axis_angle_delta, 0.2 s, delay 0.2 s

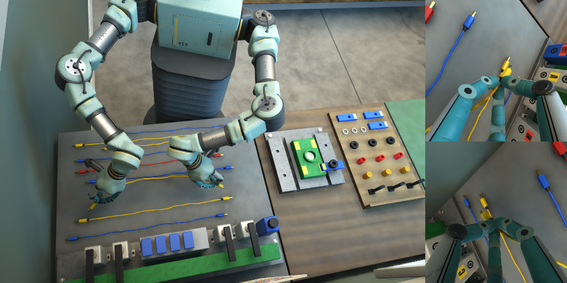R 672 -216 86, 38 -39 -84, -57 62 -54, 0, tips 0 -9 145, 8 1 149, -7 0 149. L 552 149 85, 9 53 -85, 11 84 53, 4, tips 0 17 145, 6 1 148, -6 1 148. Base. Camera 906 54 1134, -44 6 -90, -13 98 13

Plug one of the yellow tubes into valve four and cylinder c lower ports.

right position: 1.1 -1.6 -0.7; rotation: -0.06 -0.23 0.97 17.5; gripper: 0.9; thumb: 0.0 0.9 -0.5; index: -2.4 -1.0 -1.5; middle: 2.2 -0.9 -1.4
left position: 4.6 -8.2 -0.6; rotation: 0.07 -0.20 -0.98 19.7; gripper: 0.4; thumb: 0.0 -0.2 -0.1; index: -1.2 0.3 -0.6; middle: 1.2 0.3 -0.6
base: 0.0 0.0 0.0
